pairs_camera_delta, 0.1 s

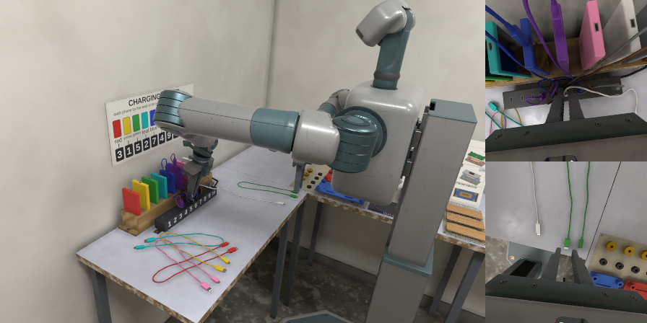R 243 111 1435, -6 91 41, 41 -35 84, 28. L -206 131 1306, -29 81 52, 50 -33 80, 11. Base. Camera 733, 6 -91 -41

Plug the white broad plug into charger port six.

R: position x=-2 y=+17 z=+8 rotation rx=-0.1 ry=+0.9 rz=+0.4 grip=+1 | L: position x=+3 y=-7 z=-4 rotation rx=-0.1 ry=+0.0 rz=+0.0 grip=+7 | base forward=+0 left=+0 turn_left=+0.0
